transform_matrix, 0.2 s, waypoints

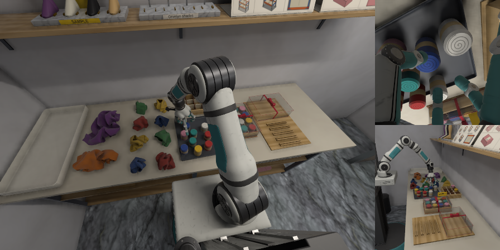R 595 91 108, 6 -23 -97, 23 -94 24, 58, tips 0 -36 146, 112 -36 130, 22 30 147, -21 30 147, -112 -36 130. Base. Camera 15 176 853, 58 -9 -81, -16 -99 0
matrix: 0.971 0.233 0.061 0.595 0.240 -0.943 -0.228 0.091 0.004 0.236 -0.972 0.108; gripper: 0.058; thumb: 0.000 -0.036 0.146; index: 0.112 -0.036 0.130; middle: 0.022 0.030 0.147; ring: -0.021 0.030 0.147; little: -0.112 -0.036 0.130
base: 0.000 0.000 0.000

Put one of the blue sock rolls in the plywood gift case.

matrix: 0.984 0.175 0.044 0.582 0.180 -0.955 -0.236 0.092 0.001 0.240 -0.971 0.096; gripper: 0.057; index: 0.113 -0.037 0.128; little: -0.113 -0.037 0.129
